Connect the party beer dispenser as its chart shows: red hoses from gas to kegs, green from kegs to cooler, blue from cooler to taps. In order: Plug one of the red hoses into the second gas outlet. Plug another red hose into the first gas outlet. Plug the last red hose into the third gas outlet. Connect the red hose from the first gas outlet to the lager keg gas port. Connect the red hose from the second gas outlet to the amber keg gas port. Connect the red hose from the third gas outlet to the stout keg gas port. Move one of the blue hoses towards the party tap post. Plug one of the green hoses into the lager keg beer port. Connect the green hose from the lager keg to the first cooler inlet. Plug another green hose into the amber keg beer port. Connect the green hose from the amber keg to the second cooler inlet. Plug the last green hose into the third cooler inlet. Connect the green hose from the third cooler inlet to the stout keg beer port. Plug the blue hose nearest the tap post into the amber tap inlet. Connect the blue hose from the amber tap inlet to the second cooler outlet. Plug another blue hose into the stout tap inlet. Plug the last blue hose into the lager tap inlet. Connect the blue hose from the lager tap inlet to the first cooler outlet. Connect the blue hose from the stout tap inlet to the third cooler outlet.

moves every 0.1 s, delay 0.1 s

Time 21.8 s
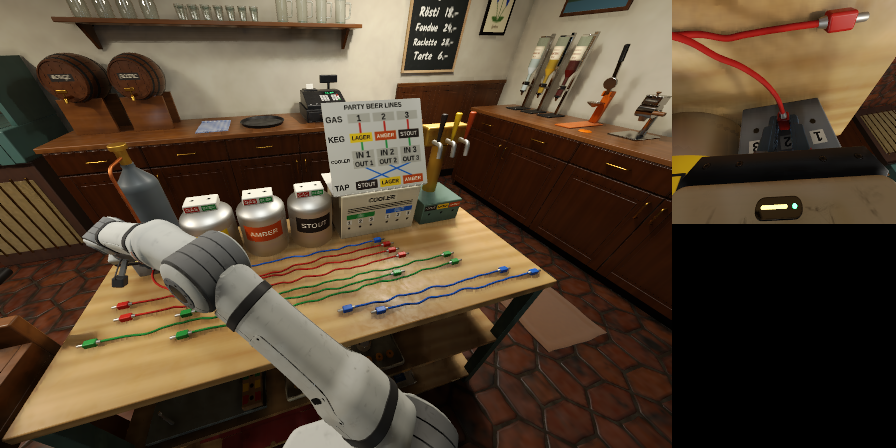C536 R361637380478587544404490473021e453567310

R500500499500500500500
hold
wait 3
R501497498
R502492496500499500500
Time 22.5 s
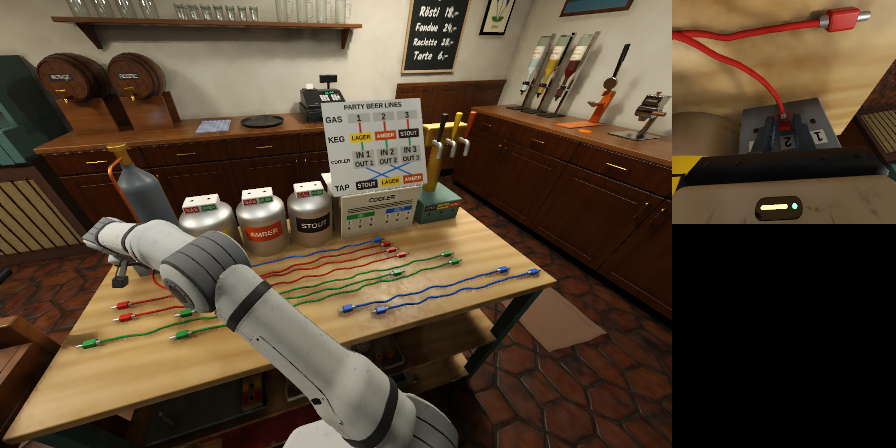C536 R361637380478587544404490473027e454567310

R502484489500495500500
R501478483501490500500
R498481480502482500500
R494489482502474499500
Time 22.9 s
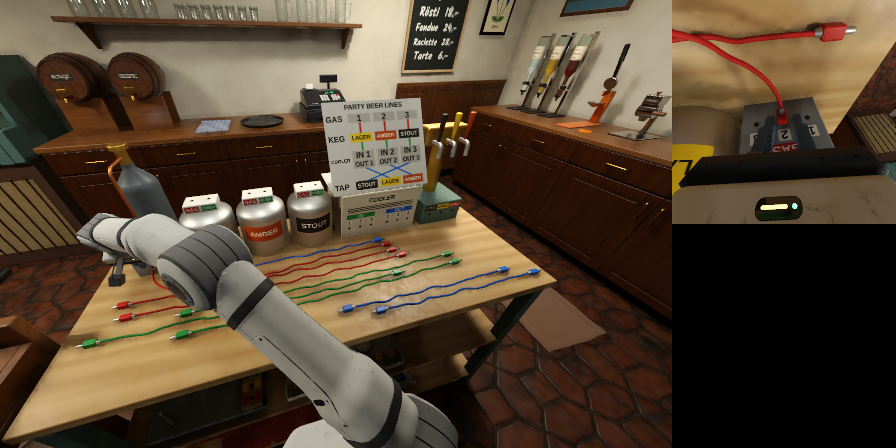C536 R361630375474587542408490463027e458559307

R492496484502470499500
R491497484502470499500
R491498483502470499500
R490499483502469500500
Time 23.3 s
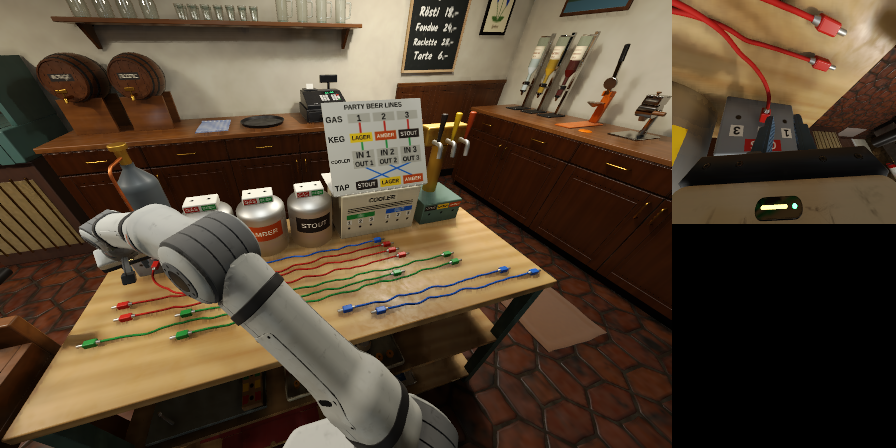C536 R358628367459586530432493427027e461555306

R491499483502469500500
R491499483502469499500
R491500483502469499500
R492501483502469499500
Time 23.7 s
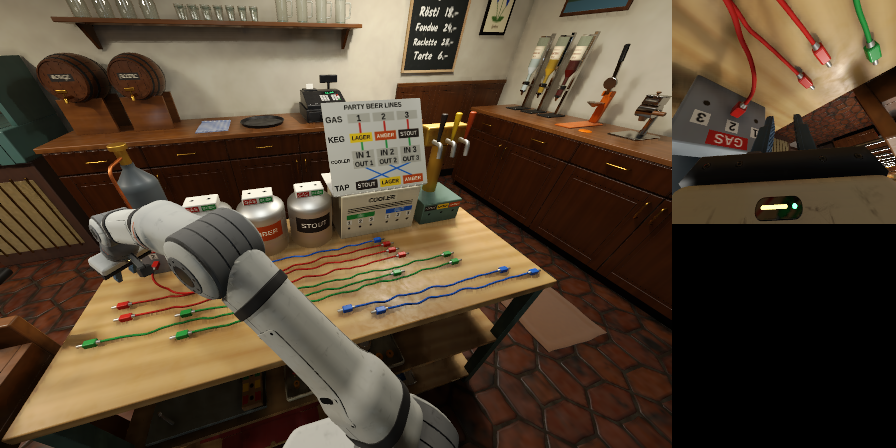C536 R354628360450586512471496404027e461556308

R493501482502470499500
R493504483502470500500
R494510486502474500500
R496515489502480500500
